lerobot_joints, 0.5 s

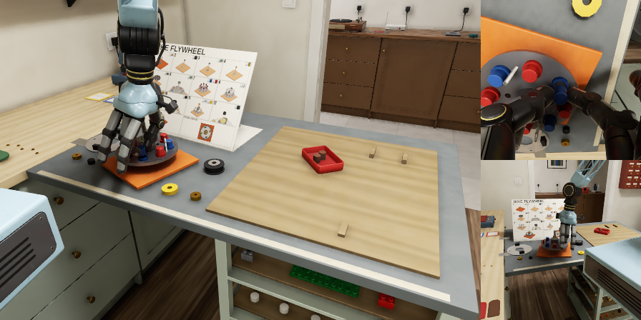R joints 31 41 39 121 -32 27 -136, 621 56 90, 3 17 -99, -97 25 1, 14, tips 0 -20 175, 30 95 176, 0 17 177, -30 97 176. Torso joints 549. Camera -70 -413 474, 84 25 -48, 28 -96 -2
{"j1.pos": 30.6, "j2.pos": 40.8, "j3.pos": 38.6, "j4.pos": 120.5, "j5.pos": -32.5, "j6.pos": 27.4, "j7.pos": -136.1, "grip.pos": 9, "thumb_x.pos": 0.0, "thumb_y.pos": -20.2, "thumb_z.pos": 175.0, "index_x.pos": 30.3, "index_y.pos": 94.8, "index_z.pos": 175.7, "middle_x.pos": 0.0, "middle_y.pos": 16.8, "middle_z.pos": 177.3, "ring_x.pos": -30.3, "ring_y.pos": 97.4, "ring_z.pos": 175.5, "t1.pos": 549.3}

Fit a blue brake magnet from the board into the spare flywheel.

{"j1.pos": 30.4, "j2.pos": 41.3, "j3.pos": 37.9, "j4.pos": 120.6, "j5.pos": -33.0, "j6.pos": 26.6, "j7.pos": -135.9, "grip.pos": 0, "thumb_x.pos": 0.0, "thumb_y.pos": -8.0, "thumb_z.pos": 170.3, "index_x.pos": 30.3, "index_y.pos": 94.4, "index_z.pos": 175.9, "middle_x.pos": 0.0, "middle_y.pos": -1.9, "middle_z.pos": 169.7, "ring_x.pos": -30.3, "ring_y.pos": 97.0, "ring_z.pos": 175.7, "t1.pos": 549.0}
